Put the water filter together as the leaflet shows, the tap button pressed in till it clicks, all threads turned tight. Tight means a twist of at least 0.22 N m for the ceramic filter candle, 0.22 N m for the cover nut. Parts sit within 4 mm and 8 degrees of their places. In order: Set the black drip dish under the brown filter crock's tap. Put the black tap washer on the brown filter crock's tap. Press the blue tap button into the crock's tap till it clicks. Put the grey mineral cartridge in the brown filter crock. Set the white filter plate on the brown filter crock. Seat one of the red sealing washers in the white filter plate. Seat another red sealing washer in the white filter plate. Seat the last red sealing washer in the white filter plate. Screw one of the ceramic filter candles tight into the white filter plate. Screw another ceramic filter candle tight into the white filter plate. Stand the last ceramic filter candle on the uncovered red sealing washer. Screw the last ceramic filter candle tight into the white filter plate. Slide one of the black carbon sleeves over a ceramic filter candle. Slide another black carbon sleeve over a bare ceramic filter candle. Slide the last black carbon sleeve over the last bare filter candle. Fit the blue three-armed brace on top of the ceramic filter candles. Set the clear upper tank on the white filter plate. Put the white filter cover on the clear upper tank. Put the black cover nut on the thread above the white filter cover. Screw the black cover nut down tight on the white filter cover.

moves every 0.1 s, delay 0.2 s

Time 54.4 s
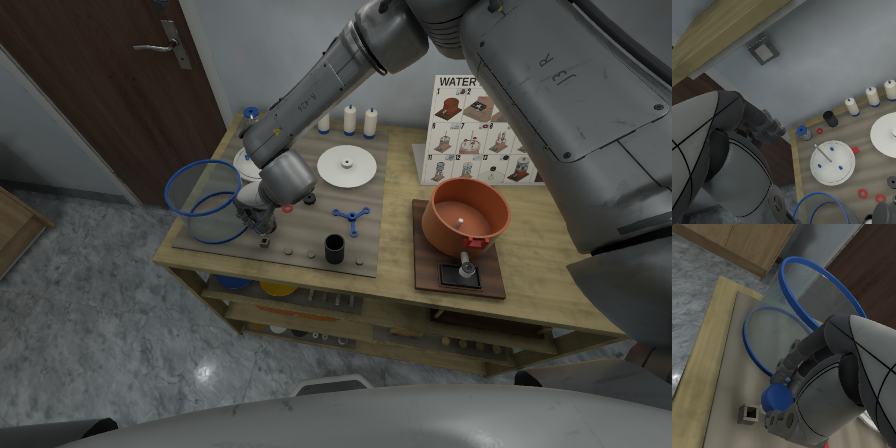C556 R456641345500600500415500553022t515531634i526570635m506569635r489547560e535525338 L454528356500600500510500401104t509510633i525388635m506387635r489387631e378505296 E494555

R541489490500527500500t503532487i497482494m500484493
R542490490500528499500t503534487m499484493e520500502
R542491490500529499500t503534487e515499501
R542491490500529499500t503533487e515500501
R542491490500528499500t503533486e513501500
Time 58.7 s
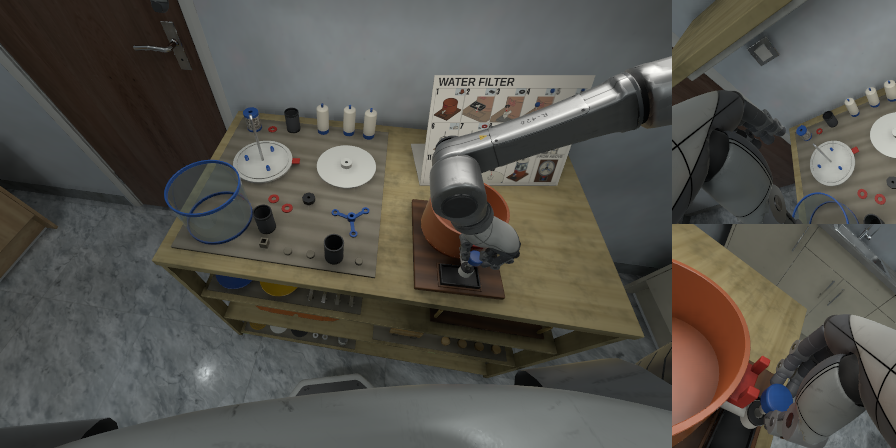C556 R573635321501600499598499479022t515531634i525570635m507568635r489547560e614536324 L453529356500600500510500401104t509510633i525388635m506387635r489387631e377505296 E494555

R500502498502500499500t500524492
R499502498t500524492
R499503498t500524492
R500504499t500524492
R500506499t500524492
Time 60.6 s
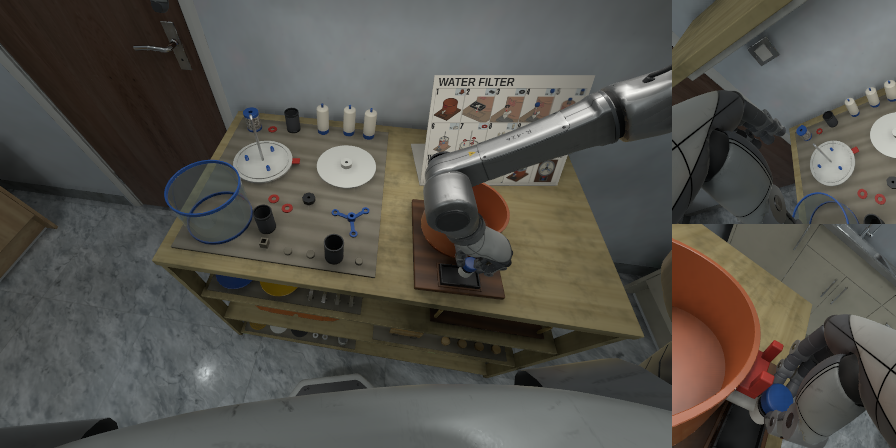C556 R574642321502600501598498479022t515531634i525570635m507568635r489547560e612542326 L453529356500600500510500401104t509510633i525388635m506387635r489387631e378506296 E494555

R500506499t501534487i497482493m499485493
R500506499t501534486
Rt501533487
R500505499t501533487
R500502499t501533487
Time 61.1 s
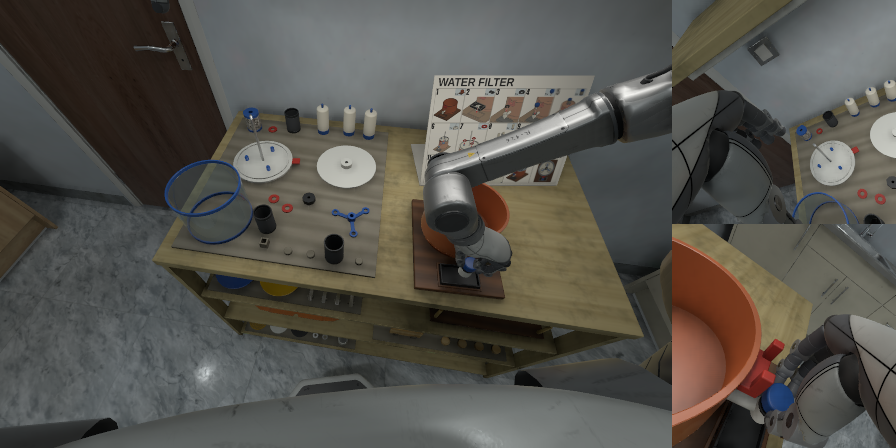C556 R574642321502600501598498479021t515531634i525570635m506568635r489547560e612542326 L453529356500600500510500401104t509510633i525388635m506387635r489387631e378506296 E494555

R500499499t501533487
R500497499t501533487
R500497499t501533487
R500497499t500533487
Rt500533487
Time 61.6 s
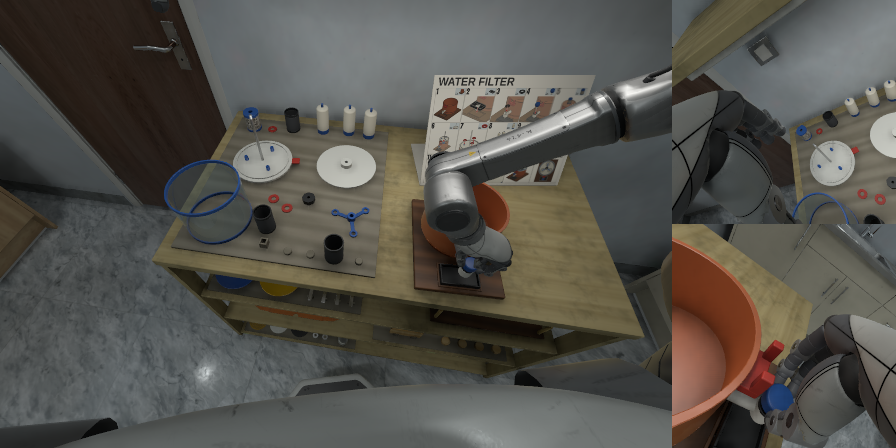C556 R573642321502600501598498479022t515531634i525570635m506568635r489547560e612542325 L453529356500600500510500401104t509510633i525388635m506387635r489387631e377505296 E494555

Rt500533487
Rt500533487
Rt500533487
Rt500533487
Rt500533487
Rt500533487
R500499499t500533487
Rt500533487
Rt499533487
Rt499533487
R500499499t499533487
Rt499533487
Rt499533487
Rt499533487
Rt499524492i499487496m500490496
Rt499507498i500496499m500497499
Rt500499500i500501500m500501500
hold
Ri499501500m500501500
Rt500500499m500501500
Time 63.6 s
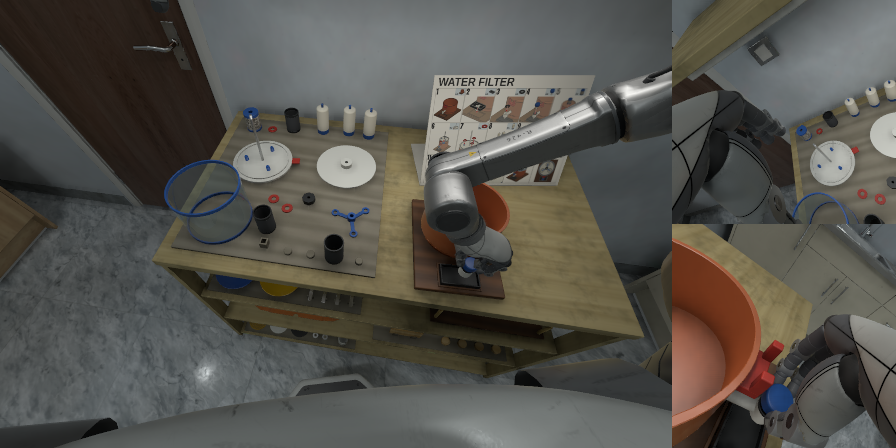C556 R574642321502600501598498479024t515530634i526571635m506569635r489547560e612542326 L453529356500600500510500401104t509510633i525388635m506387635r489387631e377505296 E494555

Rt500498500i500503500m500503500
Rt499495500i500506500m500506500r500498504
Rm501505500r501497507
Rt500498500i500502500r501497507
R500498499t500499500i501501500m501502500r500499506 L499500499
R499493499t500497500i501502500m500504500r500499504 L495504499500499500500
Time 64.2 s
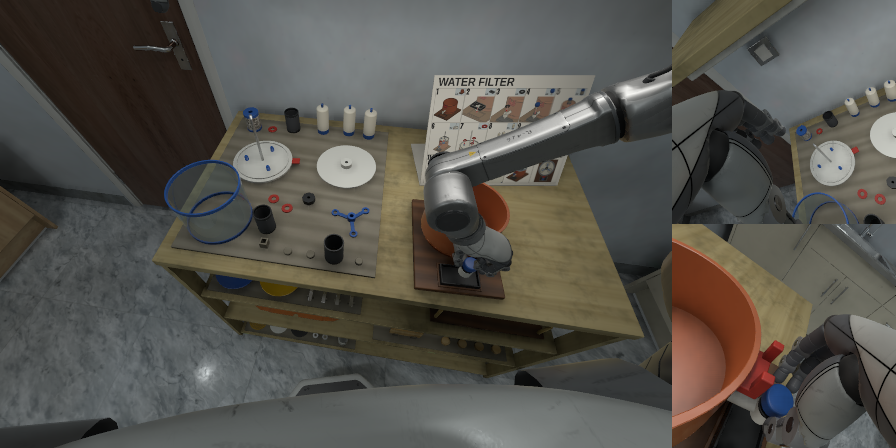C556 R574642321502600501598498479036t514524634i525577635m506576635r489544565e612542326 L453529356500600500510500401104t509510633i525388635m506387635r489387631e377505296 E494555

R499486499r500500503 L489511500500498500500
R500476499m500502500r500500502 L480521501500497500500
R502466500500501499500 L472531501500496500500
R507462506500502500500 L465539502500494500500
R515464514500503500500 L460543503500494500500
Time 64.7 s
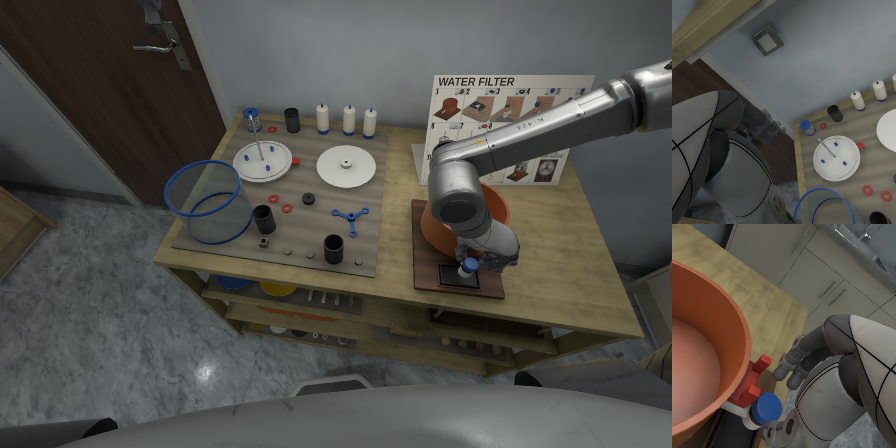C556 R574634321502600501598498479041t514522634i526579635m506580635r489544571e614538324 L447536357500600500514500401104t509510633i525388635m506387635r489387631e374509294 E494555

R525472525499505500500 L460545504501494500500
R534481534499507500500 L461545504501493500500
R541489540500508501500 L461545504500493500500e482519479
R543492541500508501500 L461545504500493500500
R540493537500507500500 L461545503500494500500
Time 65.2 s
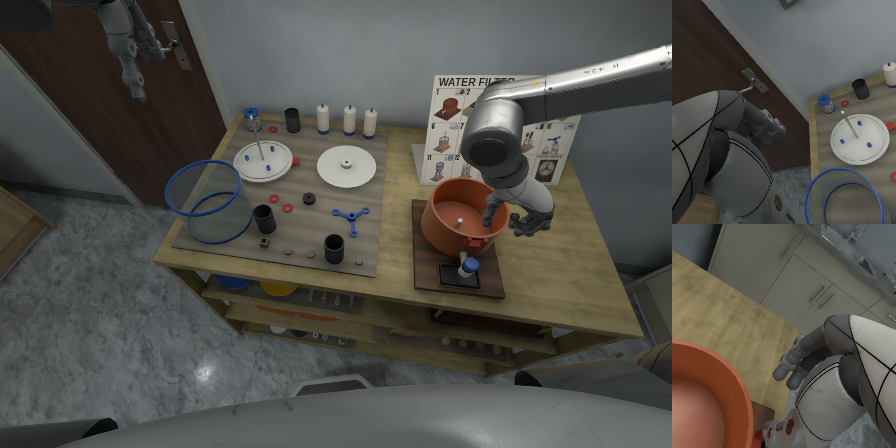C556 R586619334501600500595499470042t514522634i526579635m507580635r489544571e624526313 L426560360500600500526500403104t509510633i525388635m506387635r489387631e361522284 E494556

R533494531501506499500e502497497 L460545503500494500500
R522496522501505499500 L459545504501493500500
R513498513 L460543504501493500500
R506499505501501500500 L464540503500494500500
L471533502501495500500
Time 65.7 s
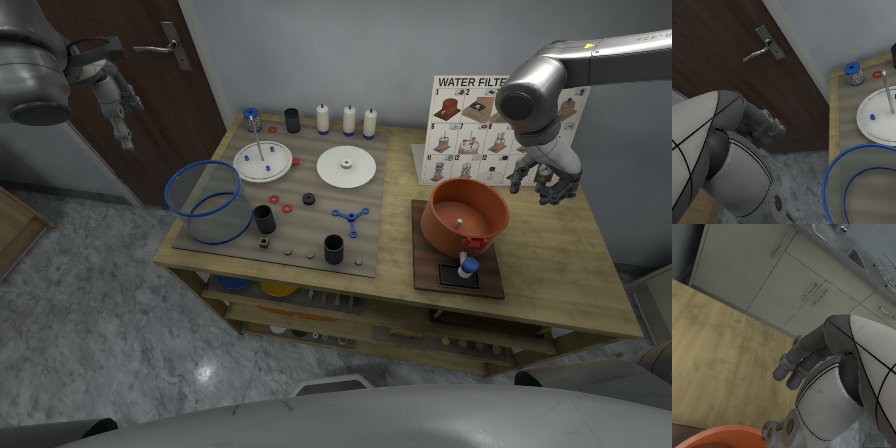C556 R603616351500600499591499459042t514522634i526579635m507580635r489544571e629524308 L404586362500600500537500407104t509510633i525388635m506387635r489387631e353532272 E494555

L480522501501496501500
L488512500
L495505500
hold
hold
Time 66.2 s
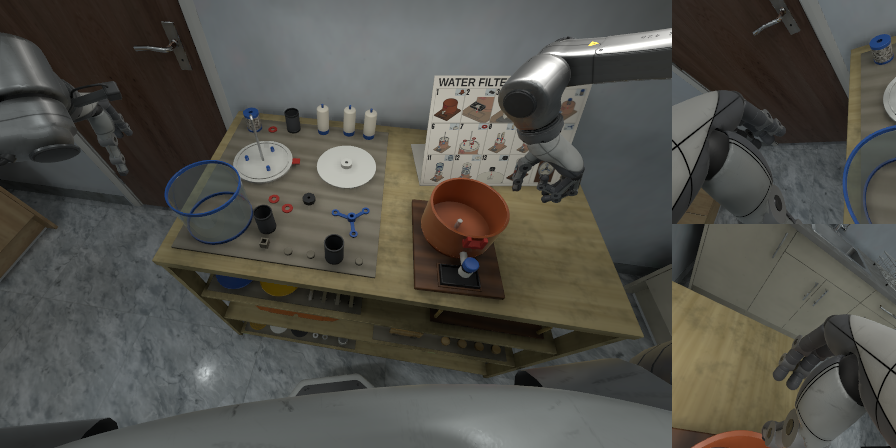C556 R604616352500600499591500459042t514522634i526579635m507580635r489544571e629524307 L392599364500600500543500410104t509510633i525388635m506387635r489387631e351538267 E494556

hold
hold
hold
L501498498
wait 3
B501501497
B502502487
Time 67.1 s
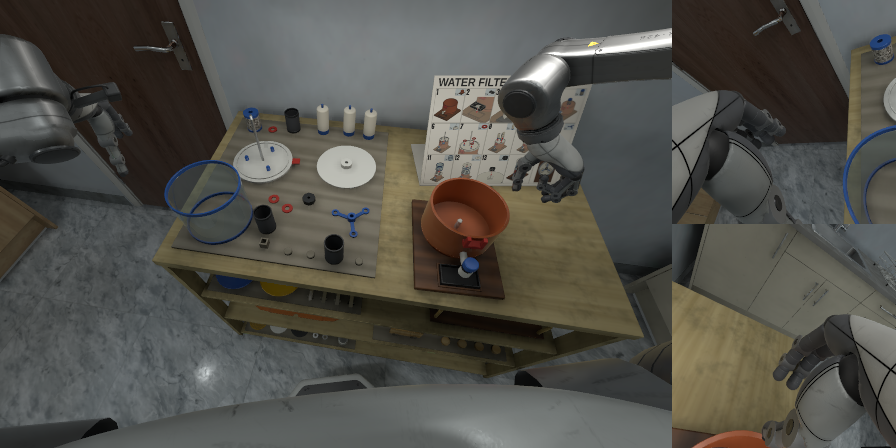C556 R604616352500600499591499459042t514522634i526579635m507580635r489544571e629524308 L392599364500600500543500410104t509510633i525388635m506387635r489387631e350539267 E494555

L500499499 B503504475
B505507463
B508509453
B509510443
B510511435
